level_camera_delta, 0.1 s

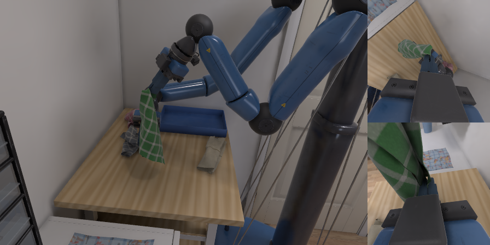R -114 432 711, -5 44 -90, -100 -2 5, 5. L -77 245 725, -55 83 11, -49 -42 76, 2. Base. Camera 583, 3 44 90, 100 -6 0

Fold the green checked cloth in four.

R502498504505502503495 L501500494494508501498 B500500500
